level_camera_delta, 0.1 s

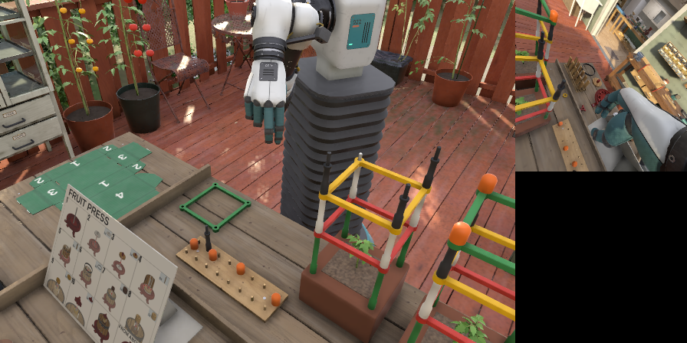R 34 390 664, 0 100 -1, -7 0 -100, 28, tips 15 25 125, 24 68 125, 7 68 125, -10 40 66, -21 39 60. Base. Camera 869, 0 59 81, 100 0 0

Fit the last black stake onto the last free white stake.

R501501499500500500501t500499500i500500500m500501500r500500500l500500500 B464479500
